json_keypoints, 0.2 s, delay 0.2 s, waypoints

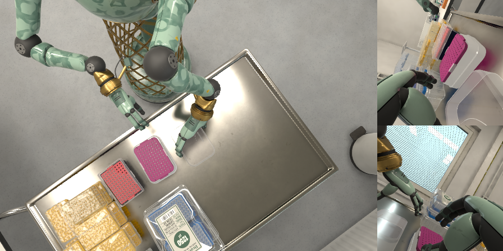R 389 119 971, 33 58 -74, 70 38 60, 42, tips 13 12 105, 18 67 105, 4 67 105. L 427 273 928, 36 21 -91, -81 55 -20, 81, tips 14 20 99, 17 -98 99, 3 -98 100. Camera 472 277 1887, -9 -2 -100, -17 99 -1
{"right": {"points": [349.7, 49.0, 1060.3, 367.2, 107.3, 952.4, 410.7, 130.6, 989.8], "thumb": [12.6, 12.0, 104.5], "index": [17.7, 66.5, 105.2], "middle": [3.5, 66.7, 105.1]}, "left": {"points": [383.6, 247.7, 1036.5, 386.2, 300.7, 917.7, 468.0, 245.6, 937.5], "thumb": [13.8, 19.8, 98.5], "index": [17.3, -98.5, 99.0], "middle": [3.3, -98.4, 100.3]}}

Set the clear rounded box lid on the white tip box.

{"right": {"points": [334.0, 68.9, 1054.8, 351.9, 127.2, 946.9, 395.9, 150.2, 984.6], "thumb": [12.8, 11.6, 104.3], "index": [17.7, 66.6, 105.2], "middle": [3.5, 66.3, 105.1]}, "left": {"points": [400.7, 268.5, 1046.3, 384.4, 295.5, 920.1, 477.0, 262.5, 941.1], "thumb": [13.2, 19.6, 98.8], "index": [16.6, -97.7, 99.6], "middle": [3.3, -97.6, 100.0]}}
